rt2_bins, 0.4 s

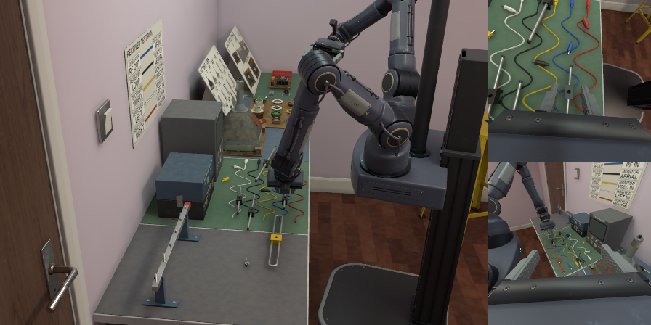R 384 -281 358, 24 93 -28, 97 -23 7, 110. L 365 226 55, 15 -63 -77, -97 -23 0, 38. Base. Camera -33 1792 958, 29 -85 -45, -94 -33 1

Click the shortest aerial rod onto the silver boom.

0 128 128 128 128 128 128 0 129 124 110 128 128 127 187 128 128 128
